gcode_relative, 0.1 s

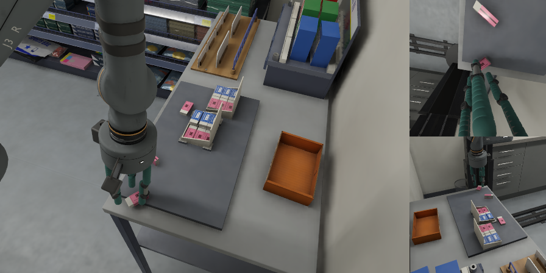R 356 -166 904, -13 9 -99, 79 -60 -16, 44. Camera 122 -396 1483, 60 17 -78, 31 -95 4

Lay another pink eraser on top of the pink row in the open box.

G91 G1 X0.5 Y-0.2 Z-3.0 A0.2 B-0.1 C0.0 S43.8
